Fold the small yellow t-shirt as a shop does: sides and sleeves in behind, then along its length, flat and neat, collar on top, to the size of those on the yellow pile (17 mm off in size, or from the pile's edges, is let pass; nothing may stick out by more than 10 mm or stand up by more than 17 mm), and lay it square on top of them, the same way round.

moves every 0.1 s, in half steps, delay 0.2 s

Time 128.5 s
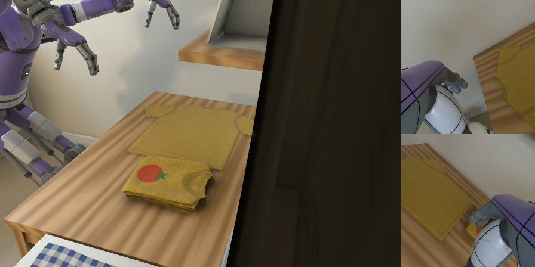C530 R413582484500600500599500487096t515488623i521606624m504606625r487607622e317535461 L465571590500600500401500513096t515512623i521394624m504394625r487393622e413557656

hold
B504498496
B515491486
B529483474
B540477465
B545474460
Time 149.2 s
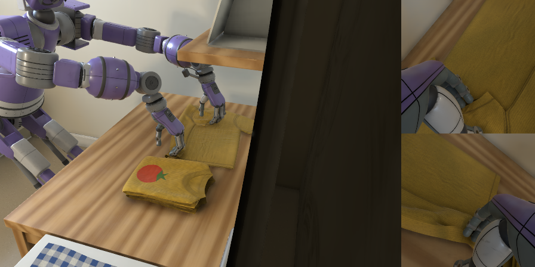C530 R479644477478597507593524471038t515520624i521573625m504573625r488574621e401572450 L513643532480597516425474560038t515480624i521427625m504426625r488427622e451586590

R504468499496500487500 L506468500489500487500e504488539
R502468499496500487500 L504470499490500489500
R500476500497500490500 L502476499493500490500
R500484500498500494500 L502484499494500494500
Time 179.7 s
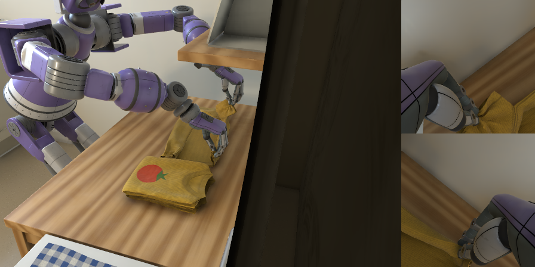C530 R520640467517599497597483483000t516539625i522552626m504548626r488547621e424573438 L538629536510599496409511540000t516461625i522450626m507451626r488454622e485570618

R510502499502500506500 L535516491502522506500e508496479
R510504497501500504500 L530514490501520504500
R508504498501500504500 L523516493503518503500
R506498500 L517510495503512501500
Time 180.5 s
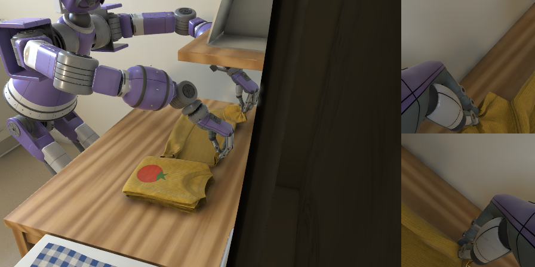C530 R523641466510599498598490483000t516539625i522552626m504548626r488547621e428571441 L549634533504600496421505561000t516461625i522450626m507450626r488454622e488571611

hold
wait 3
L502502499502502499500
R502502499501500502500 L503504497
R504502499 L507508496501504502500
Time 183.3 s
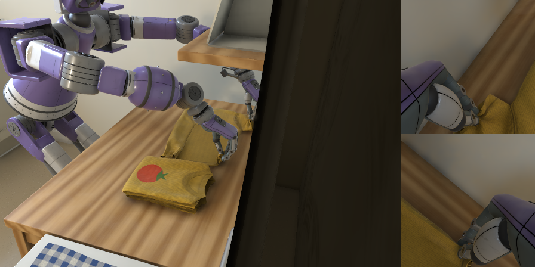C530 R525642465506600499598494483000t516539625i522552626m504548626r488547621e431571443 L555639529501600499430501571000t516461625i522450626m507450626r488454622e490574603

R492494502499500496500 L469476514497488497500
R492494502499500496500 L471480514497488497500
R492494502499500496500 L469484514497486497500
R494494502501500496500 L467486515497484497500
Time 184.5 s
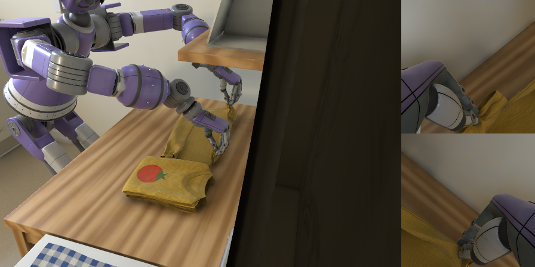C530 R520639467517598497597483483000t516539625i522552626m504548626r488547621e424571438 L533629538513599495408514538000t516461625i522450626m507451626r488454622e483569621

R489504504498500494500 L464510507498480494500e502508499
R488504502498500494500 L464512507498480494500e504508492
R488506502500500494500 L466514507498482494500e505510490
R490508501500500494500 L468516506500484494500e506512487
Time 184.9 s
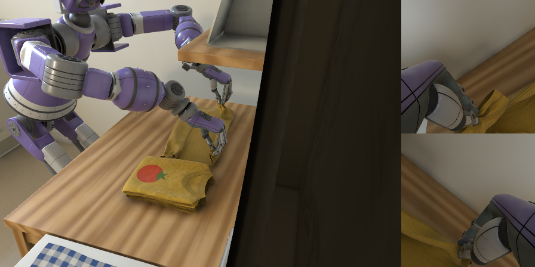C530 R517639468521598496596479483000t516539625i522552626m504548626r488547621e422573436 L525630540518598495404519522000t516461625i522450626m507451626r488454622e484570621

R490506503498500494500 L470518505501484496500e508512485
R492506502498500494500 L473518502501486496500e508514480
R492508501500500494500 L475520502501486496500e510512478
R494510500500500494500 L478522503501488496500
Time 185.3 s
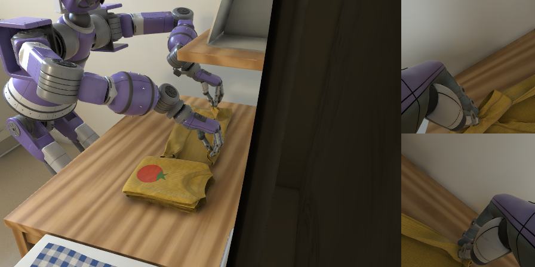C530 R515640468526597495595474483000t516539625i522552626m504548626r488547621e420576434 L518633541523597497403523510000t516461625i522450626m507451626r488454622e485573618

R494512500498500494500 L479526500501490496500
R494514500498500494500 L482528502501488496500
R494514500498500494500 L482526502501490496500
R496512501498500494500 L485524500501492496500
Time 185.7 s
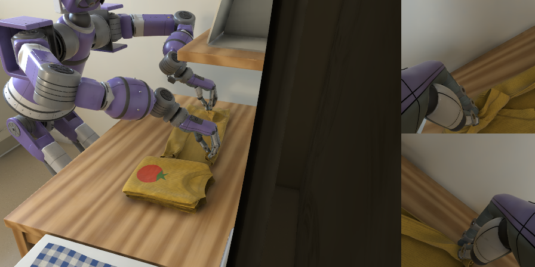C530 R514642468530595495594470484000t516539625i522552626m504548626r488547621e418579433 L514639542527596500404527502000t516461625i522450626m507451626r488454622e487577613

R496508501 L487520500499494498500
R498506501501500497500 L494512500499496498500
L496506499
R500502500499500498500
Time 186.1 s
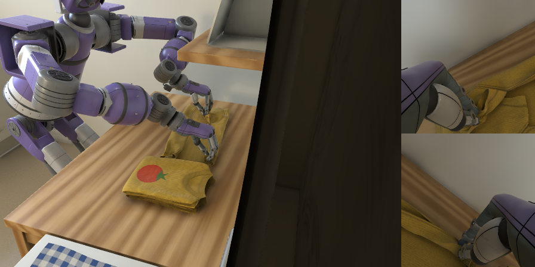C530 R513644468533594494593466484000t516539625i522552626m504548626r488547621e417582433 L511643542529596501404529496000t516461625i522450626m507451626r488454622e488581610

hold
hold
L498500501500498500500
R498500501
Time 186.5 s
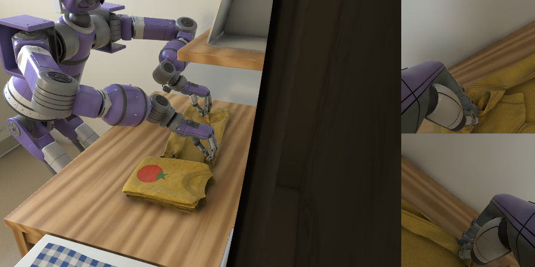C530 R513645468534594494592465484000t516539625i522552626m504548626r488547621e417582433 L510644542529596501405529496000t516461625i522450626m507451626r488454622e488581610

L494500500500498500500
R497500499 L489502499500496500500
R496502499 L489502497500494500500
R496502499 L489502499500494500500
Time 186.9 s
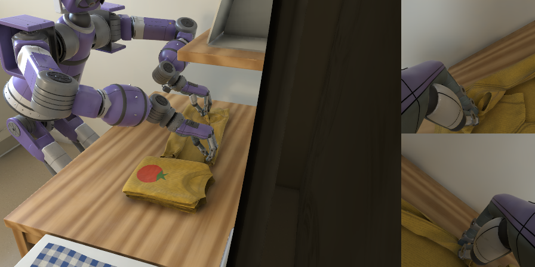C530 R513645468534594494592465484000t516539625i522552626m504548626r488547621e416582433 L509643542530596502405530494000t516461625i522450626m507451626r488454622e488581609

R496500501 L489500499500494500500
R496500501 L489500499
L492500501500496500500
L496500499e502496493
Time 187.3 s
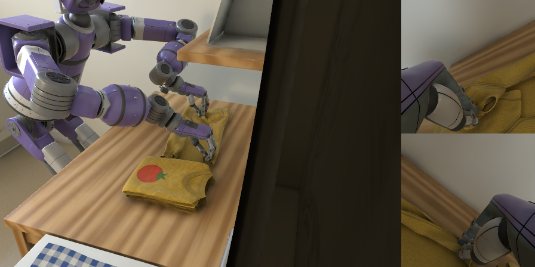C530 R512645468534594494592465484000t516539625i522552626m504548626r488547621e416582432 L507644542530595503405530490000t517461625i522450626m507451626r488454622e488583607

hold
R498500501
hold
hold
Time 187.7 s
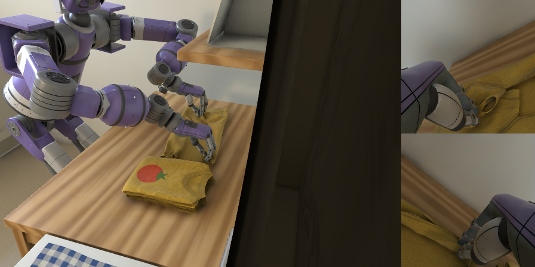C530 R512645468534594494592465484000t516539625i522552626m504548626r488547621e416582432 L506644541530595503405530489000t517461625i522450626m507451626r488454622e489582606

R500500500501500504500t504539479i496475487 L498500501501500504500i497523488r500499500
R500500500501500508500t503528487i497484493m500495496r499505501 L498500501500500506500t502472486i498513493m498505495r499494501
R498498501502500514500t500504496i499502498m500511500r500511501e512474505 L498500501499498511500t500495496i499494500m498492499r499486501
R496500501504500518500t500486500i500515500m500517500r499521501 L497500499499498515500t499513499i500483500m498485500r500483501
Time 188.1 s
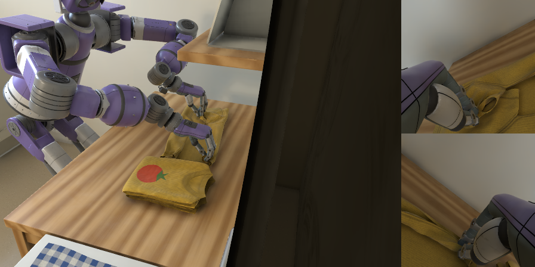C530 R511645468532595494593467483000t516539625i522552626m504548626r488547621e416581432 L506644542528596503405528489000t516461625i521450626m507451626r488453621e489582606

R496498501505500522500t500483500i503516499m501516500r500517500 L495500497497498518500t499517500i500482500m498481501r500483500
R496498501505500523500t500482501i502516499m500515500 L493500498496498520500t499518501i500485499m498485500r501489499
R494498500504500524500t500492500i501507499m500507499r501505499 L493500498497498522500t499508501i500494500m499493500r500493499
R492498502504500524500t500499500i500501500m500504500 L493500498498498520500i500499500
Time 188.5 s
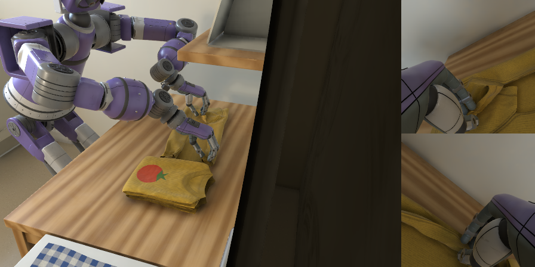C530 R510645468519598497597481483023t515528624i520566626m504564625r487567622e419575434 L505644541517599502402517487023t515472624i521433626m504434626r487435622e488581608

R492500502504500520500e514476510 L491500499497498518500t500499500r500499500
R492500501503500516500e512476511 L491500499497498516500t500499500i500501500e499490504
R490498501502500514500i500499500e509484508 L489498497497498511500
R489498504502500512500 L486498496499498509500
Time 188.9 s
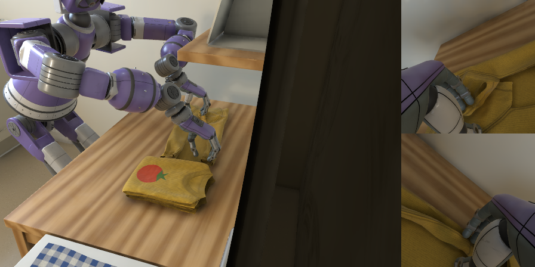C530 R508645469503600500598497483031t515524624i521570625m504570625r488570621e422570436 L502644541502600500401502485031t515476624i521430626m504430625r487430621e488580610

R487500504501500510500 L484502495499498511500
R484500503501498508500 L481500493499498511500
R482500504502500508500 L479500492499498509500
R480500502502500508500 L479500492500498506500
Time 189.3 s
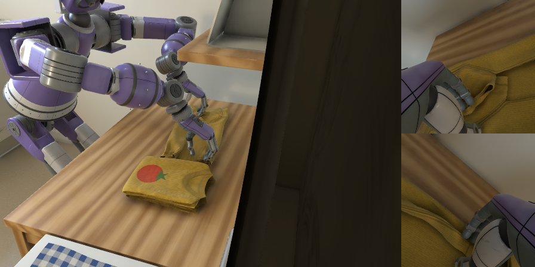C530 R505645470494600501598506483031t515524624i521569625m504570625r488570621e423568437 L499644540494600499401494484030t515476625i521431626m504430625r487430621e488579609

R482500504501500508500 L479500492500498506500
R482500504501500508500 L479500492498496507500
R484500503502500506500 L481500493498498507500
R484498503501500504500 L486500494499498504500
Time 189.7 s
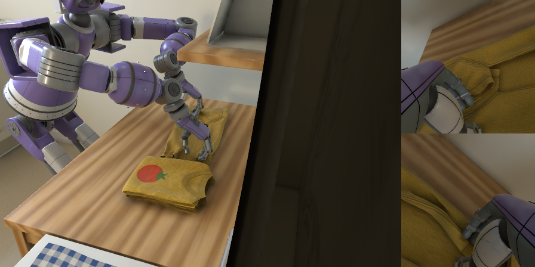C530 R501645470488599502598512483031t515524624i521569625m504570625r488570621e422567436 L494644538489599498402489482030t515476625i521431625m504430625r487430622e488580607

R486498502 L488500495
R490498503501500502500 L493500498501500502500
R492494502 L496494499501502502500
R494488502500500500500 L498486501500504500500
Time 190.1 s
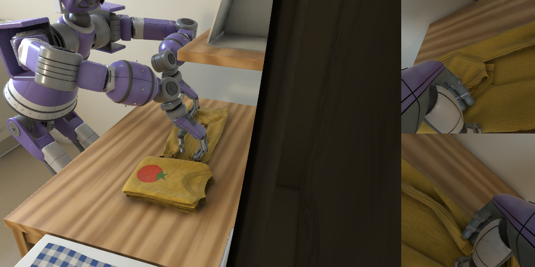C530 R497644471486599502598514483031t515524624i521569625m504570625r488570621e420567435 L491644537486599497403486481030t515476625i521431625m504430625r487430622e489581606

R494478502499500498500 L501476502499508498500
R494468502499500496500e490480495 L501468502499512498500
R494462502e486476496 L501462504501514496500
R494462502499500496500e489478497 L499460504501516496500
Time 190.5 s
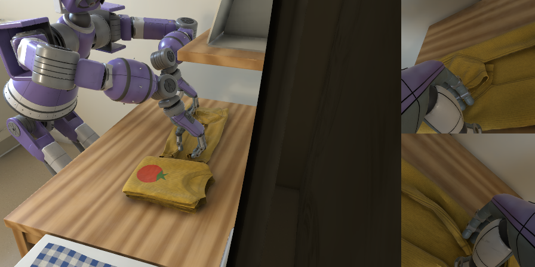C530 R496641471487599502598514483031t515524624i521569625m504570625r488570621e418564434 L490640537486599498402486485030t515476625i521431625m504430625r487430622e488578608

R494464502e489478497 L499462503501514497500
R496466499499500498500 L501464502499512498500
R500472500 L501472502499510498500
R498486501499500498500 L501484502499506498500
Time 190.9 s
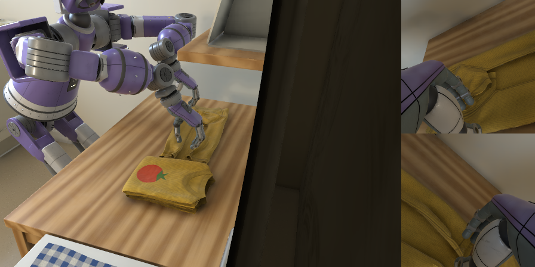C530 R495632472489599501598511483031t515524624i521569625m504570625r488570621e416559433 L490631538489599500401489496030t515476625i521431625m504430625r487430622e488573611

R500492500 L503492501499504498500
R500496500 L500498500
hold
L500500500
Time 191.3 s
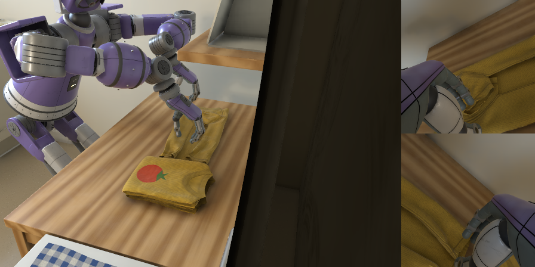C530 R495630472490600501598510483031t515524624i521569625m504570625r488570621e415559433 L491628538490600499400490501030t515476625i521431625m504430625r487430622e487572612

Rt500497500i500503500m500503500r500503500 Lt500502500i500498500m500498500r500497500
R501502502t500496500i500504500r500504500 L502500499t500504500i500496500m500496500r500496500
R499502504502498499500m500503500 L501500497500504500500
R498500507502494499500 L505500496500508500500
R497500509500490500500 L507500496502510499500
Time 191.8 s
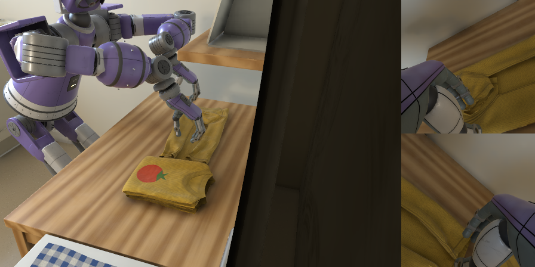C530 R495630472490600501598510483036t515522624i521572625m504572625r488573621e415559433 L491628538490600499400490501035t515478625i521428626m504428625r487427622e487572612

R495500512500488500500 L508502493500512500500e498494501
R496502514500486500500 L511502490499516498500
R497502516499484498500 L513502487499520498500
R496502520499482498500 L513502487500522500500
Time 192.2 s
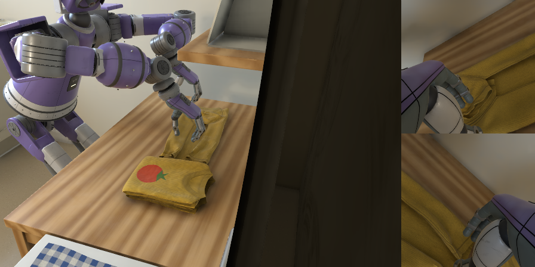C530 R494630474490600501599510491038t515520624i521573625m504573625r488574621e415559433 L492629537490600501401490509038t515480625i521427626m504427625r487426622e487572613

R493500523499480498500 L515502487499524498500
R491502526500478500500 L519502486499526498500
R493502525502476499500 L518504484499528498500
R492504528501474497500 L519504481497530499500
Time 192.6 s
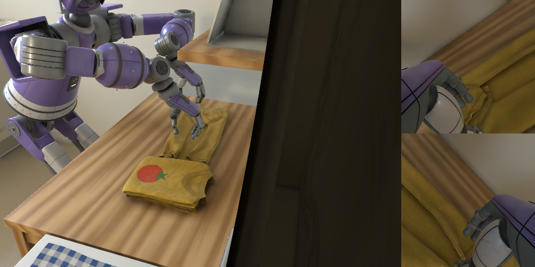C530 R493630479492600499600508505038t515520624i521573625m504573625r488574621e415560433 L496629534492600502404492526038t515480625i521427626m504426625r487426622e486572615

R490504528501472497500e503496503 L521502481497532499500
R491504530499472498500e506496504 L522502483499532498500
R491502532499472498500 L522504483499532498500e499496503
R491504532502470499500 L523504480497534499500
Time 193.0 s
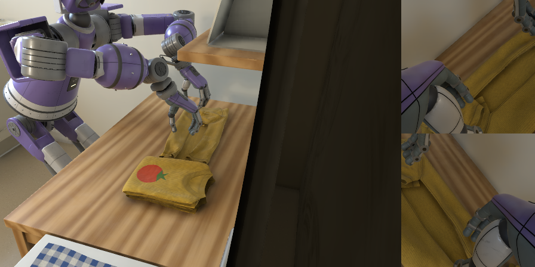C530 R491631485493600498597507525038t515520624i521573625m504573625r488574621e415560433 L500630530494600504413493548038t515480625i521427626m504426625r487426622e486573616

R491504532502470499500 L523504480497536499500
R490504535501470497500 L523506480497536499500
R490504535501468497500 L524504478497536499500
R490504533502468499500 L524504478497536499500
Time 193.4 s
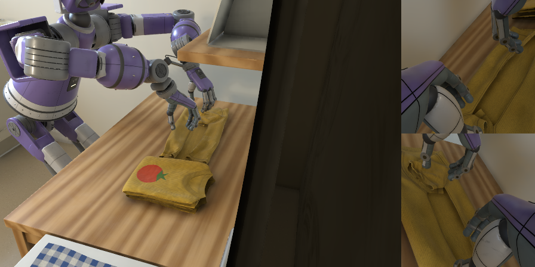C530 R489631492495600497589506546038t515520624i521573625m504573625r488574621e417561434 L505631526496600504428494569038t515480625i521427626m504426625r487426622e486573616

R490504533502468499500 L525506479497538499500
R490504535502468499500 L523506480497538499500
R492506534501470497500e513508508 L523506480497536499500e507500481
R491506532501470497500e516508510 L523506480497536499500
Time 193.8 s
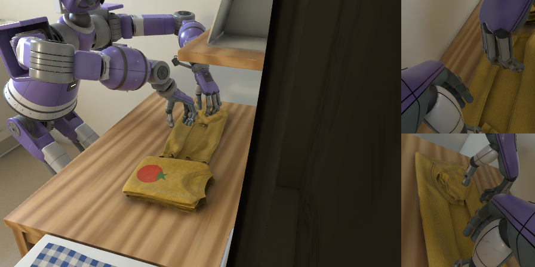C530 R487632499497600497575504566038t515520624i521573625m504573625r488574621e419563435 L511632521497600504450496586038t515480625i521427626m504426625r487426622e487574613

R491506530502470499500 L523506480497534499500
R491506530502472499500 L522506483497532499500
R491506530502474499500 L522506483497534499500
R492504528502474499500 L520506483497532499500
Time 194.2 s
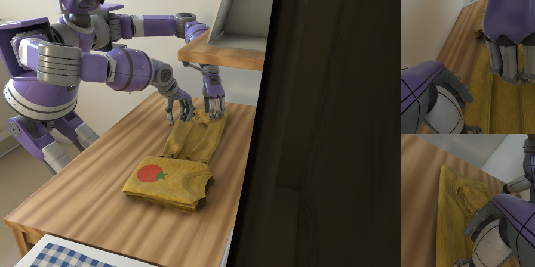C530 R485634506499600497558503581038t515520624i521573625m504573625r488574621e422566437 L516633517498600502474497596038t515480625i521427626m504426625r487426622e488576608

R491506526502474499500 L518508484499530498500
R493506523502476499500 L518508484499528498500
R493508523502480499500 L518506484497526499500
R494508521502482499500 L515508487498522501500
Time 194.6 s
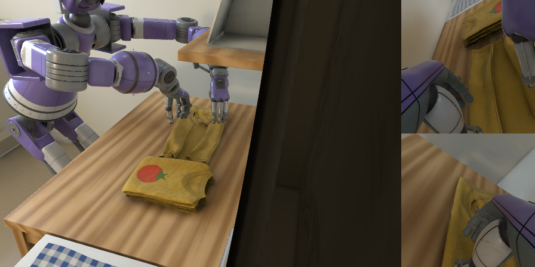C530 R483635512500600499541501591038t515520624i521573625m504573625r488574621e425570439 L520634513500600501497499600038t515480625i521427626m504426625r487426622e490580602

R495506518502482499500 L513508489500520500500
R497506516500484500500e512504511 L511508490499518498500
R496508514501488502500 L510508493499514498500
R497508511500492500500 L507508496500510500500
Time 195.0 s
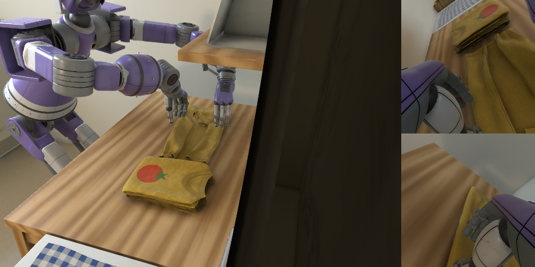C530 R482636517500600500528500596038t515520624i521573625m504573625r488574621e428573441 L523636510500600501514500599038t515480625i521427626m504426625r487426622e490583595

R498508507500494500500 L505510496500508500500
R499508503500496500500 L503508497
R499510503 L502510499500502500500
R500512500 L500512500
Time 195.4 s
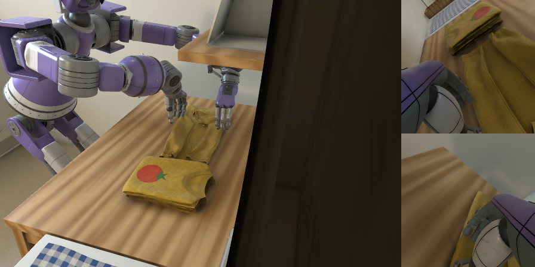C530 R481638519500600500522500598038t515520624i521573625m504573625r488574621e429574442 L525638509500600500521500598038t515480625i521427626m504426625r487426622e490584591

R500516500 L497516499
R502518499 L497518499
R502518499 L498518501
R504516499 L499516503
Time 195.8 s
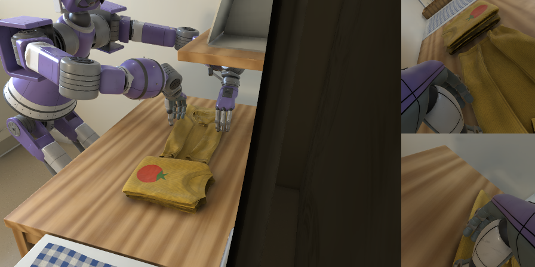C530 R481641519500600500522500598038t515520624i521573625m504573625r488574621e430576442 L524641509500600500522500598038t515480625i521427626m504426625r487426622e490586591

R504514499 L498514501
R504510499 L496512501
R506510498 L494510502e501498504
R506510498 L494510502
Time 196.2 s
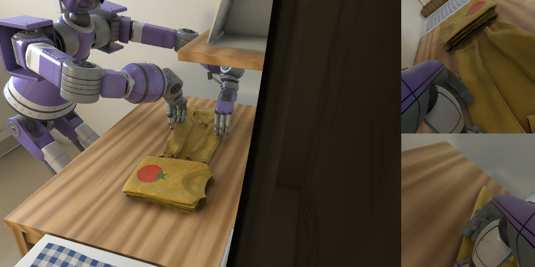C530 R482644519500600500522500598038t515520624i521573625m504573625r488574621e430578443 L524644509500600500522500598038t515480625i521427626m504426625r487426622e490588591

R506508498 L494508502
R506506500 L494508500
R504506501 L494506502
R504506499 L496504501
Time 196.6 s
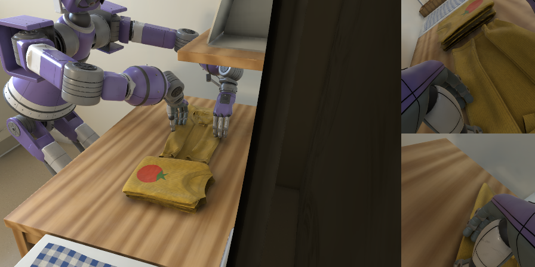C530 R483646518500600500522500598038t515520624i521573625m504573625r488574621e431579444 L523646509500600500522500598038t515480625i521427626m504426625r487426622e490588592

L498504501
hold
Lt501500500
hold
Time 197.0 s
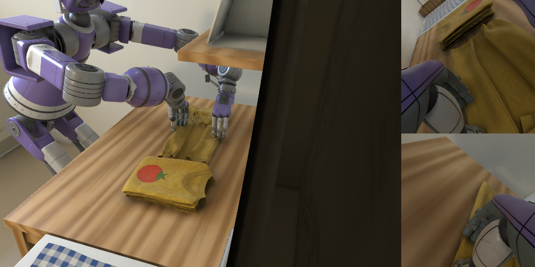C530 R484647518500600500522500598038t515520624i521573625m503573625r488574621e431580444 L522647509500600500522500598038t515480624i521427625m504427625r487426622e490588593

Lt502500500
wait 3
Rm499501500
hold
hold
Ri501501501
hold
Rm500501501
Rm501501501
hold
hold
R500496500i500500499 L500496500t502500500
R500488500i499500499 L500490500
R499478498e499482498 L499480498
R499474496m500499499e496480495 L499474496t499500500
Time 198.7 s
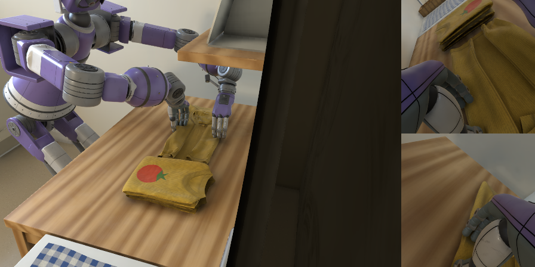C530 R484646518500600500522500598039t515520624i522573626m504574626r488574621e431579444 L522646509500600500522500598038t516480624i521427625m504426625r487426622e490587593

R499472496e496484495 L498470494
R500474494e494488494 L498472492
R500476485e488488489 L496476487
R498480475e485490486 L493480477
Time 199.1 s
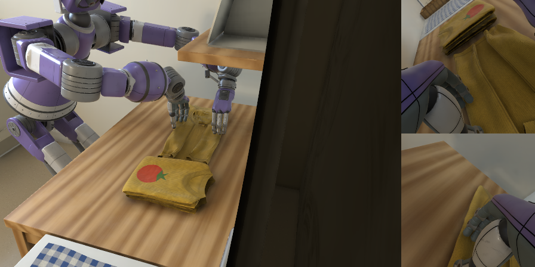C530 R484640517500600500522500598038t515520624i521573625m504573625r488574621e430576443 L522641509500600500521500598038t515480624i521427625m504426625r487426622e490585593

R497482463e479494481 L486482464
R495482451e471496476 L481482454
R494484443e469498474 L480484445
R492488437e467500475 L477488442
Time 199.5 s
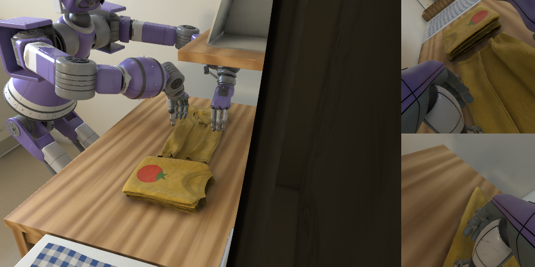C530 R483636511500600500522500598038t515520624i521574625m504573625r488574621e425574439 L519636503500600500522500598038t515480624i521427625m504426625r487426622e491582588

R493490439e467500477 L477490442
R494494441e470500480 L478494444
R494500441e471504482 L478502444
R493504439e474506483 L478502444
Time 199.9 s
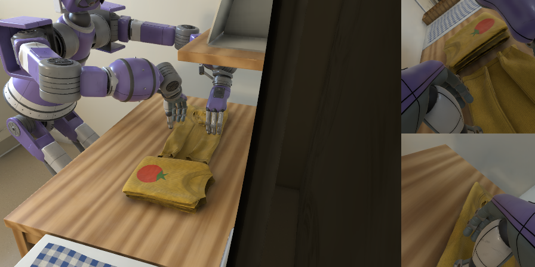C530 R482633498500600500522500598038t515520624i521574625m504573625r488574621e418574433 L515634490500600500522500598038t515480624i521427625m504426625r487426622e490581577

R493510439e472508484 L478508444
R492510437e470508484 L475512443
R495510439e477506488 L478510444
R494514447e482508491 L478512452
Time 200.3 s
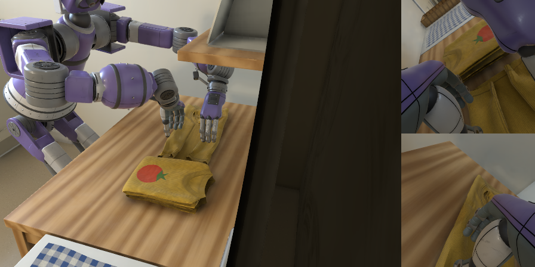C530 R480634485500600500522500598038t515520624i521574625m504573625r488574621e412576429 L510635478500600500522500598038t515480624i521427625m504426625r487426622e488581566

R496510461 L484508463
R498506473 L490506476
R498504488 L496504489
hold
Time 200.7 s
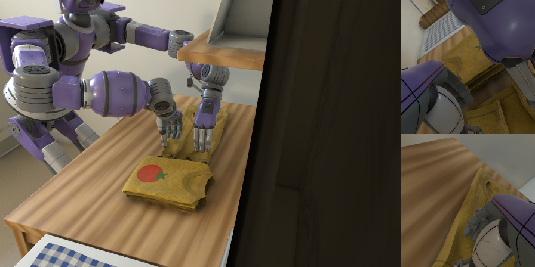C530 R479637474500600500522500598038t515520624i521574625m504573625r488574621e408577428 L506637468500600500522500598038t515480624i521427625m504426625r487426622e485583558

L500500500
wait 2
R500502500 L500502500
R500506500502500499500 L500506500
R500512500 L500512500
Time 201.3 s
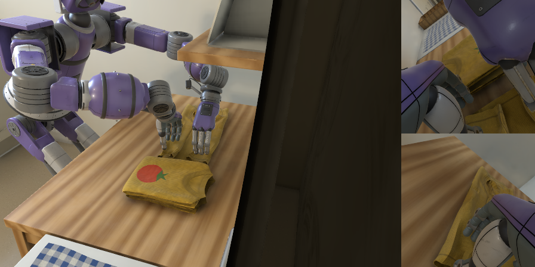C530 R479637473500600500522500598038t515520624i521574625m504573625r488574621e408577428 L506637467500600500522500598038t515480624i521427625m504426625r487426622e485583558

R500516500502500499500 L500516500
R501520502 L501520502
R501522502502500499500 L501522502
R500524500504500499500 L501524502502500499500
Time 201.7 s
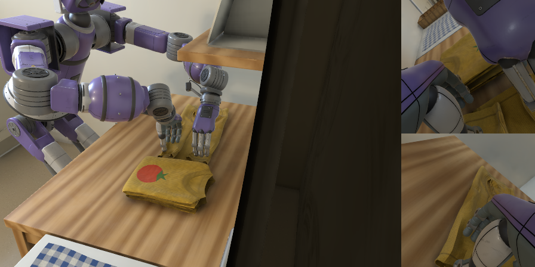C530 R479640473500600501522499598038t515520624i521574625m504573625r488574621e408579428 L506640467500600500522500598038t515480624i521427625m504426625r487426622e484585557

R500522500 L500522500
R500520500502500499500 L500520500
R501518502502500499500 L502518499
R501514502 L502514499
